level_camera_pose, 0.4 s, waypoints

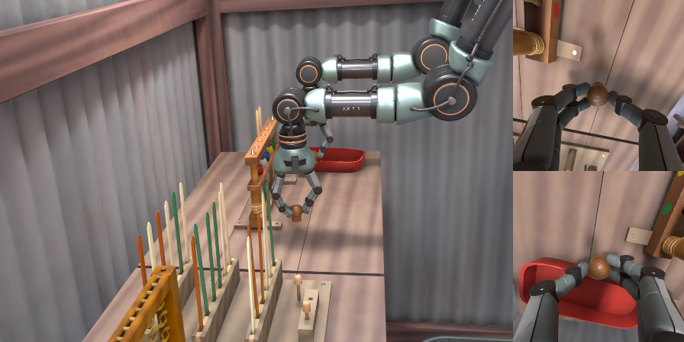R 122 543 1566, 0 100 0, -100 0 -5, 21, tips 0 -20 146, 12 18 147, -12 19 147. L 52 541 1201, 0 100 0, 100 0 4, 21, tips 0 20 145, 12 -19 147, -12 -17 147. Base. Camera 613, -2 35 94, 100 7 0
R530636642500600500400500495021t500500500i500500500m500500500 L513635550500600500600500504021t500500500i500500500m500500500 B500500500

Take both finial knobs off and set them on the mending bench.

R531645641500600501402500517006t500514495i500491497m500489496 L515644550500600500599500483007t500487495i500510497m500509497
